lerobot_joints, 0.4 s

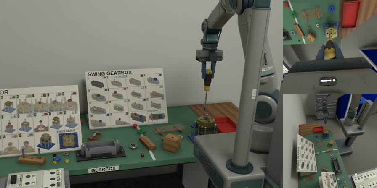R joints -50 15 -49 114 13 61 -8, 456 55 328, -7 1 -100, 4 -100 -1, 31. Torso joints 598. Base. Camera -1018 715 846, 91 -21 -36, -22 -97 2
{"j1.pos": -50.5, "j2.pos": 14.5, "j3.pos": -49.5, "j4.pos": 114.0, "j5.pos": 13.1, "j6.pos": 61.1, "j7.pos": -7.5, "grip.pos": 28, "t1.pos": 597.8, "forward.pos": 0.0, "left.pos": 0.0, "turn_left.pos": 0.0}

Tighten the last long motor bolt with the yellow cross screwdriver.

{"j1.pos": -44.9, "j2.pos": 8.8, "j3.pos": -41.5, "j4.pos": 118.1, "j5.pos": 4.4, "j6.pos": 58.3, "j7.pos": -48.9, "grip.pos": 20, "t1.pos": 597.9, "forward.pos": 0.0, "left.pos": 0.0, "turn_left.pos": 0.0}
